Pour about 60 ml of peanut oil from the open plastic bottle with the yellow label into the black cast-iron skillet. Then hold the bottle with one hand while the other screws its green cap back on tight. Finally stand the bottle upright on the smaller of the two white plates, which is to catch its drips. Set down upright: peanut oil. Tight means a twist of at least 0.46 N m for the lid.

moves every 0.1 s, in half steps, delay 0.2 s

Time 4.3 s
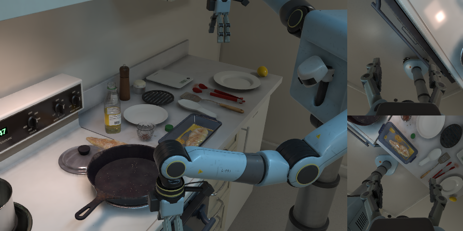C528 R545601592501600500475500597104e595562651 L503674417500600500476500597104e580629436

hold
R497500499498500501500
R482504495496500506500
R457510491489498512500
R427516483481496519500
R399522480474496525500
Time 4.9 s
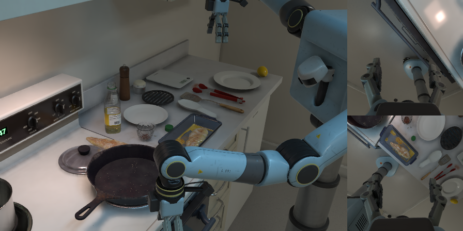C528 R541602591496600496474503597104e593565652 L503674417500600500476500597104e580629436

R376528481471498533500e467576494
R357536485470500539500
R344546491472502545500
R339558503475506548500
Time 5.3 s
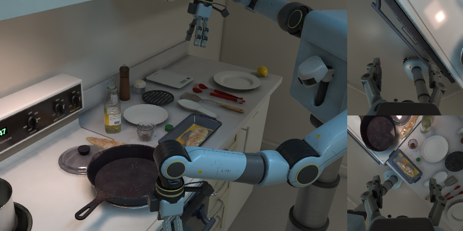C528 R520608587479595478471515594104e589575651 L503674417500600500476500597104e580629436

R345572514482508548500 L502498499
R357586525489512545500
R376604532496514541500
R402616534505514536500
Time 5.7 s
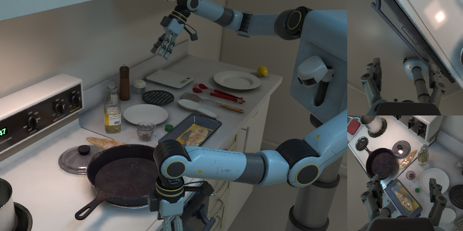C528 R483624590446577465469521593104e581608643 L503674417500600500476500597104e580629436

R428622531510512530500
R449618525514510523500
R468606517514508518500
R482590510513506513500
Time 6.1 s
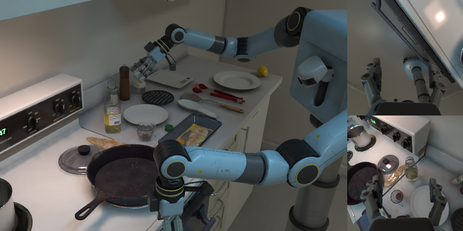C528 R467647596430566472472511595104e582624634 L503674417500600500476500597104e580629436

R494568506511504509500
R499540503508502506500
hold
R500502500
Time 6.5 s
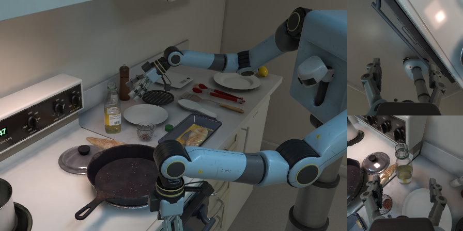C528 R463665598424562480475500597104e584637624 L503674417500600500476500597104e580629436

hold
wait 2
R502498499
R499500498
R491506497
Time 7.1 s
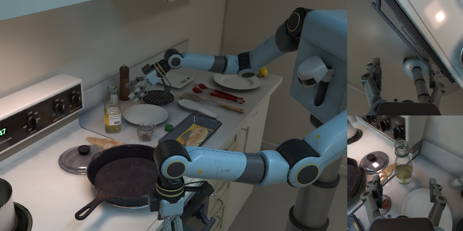C528 R463665598424561480475500597104e585637624 L503674417500600500476500597104e580629436

R479514494500500500493
R469522489 L500500500
R457530484500500500490
R448536481
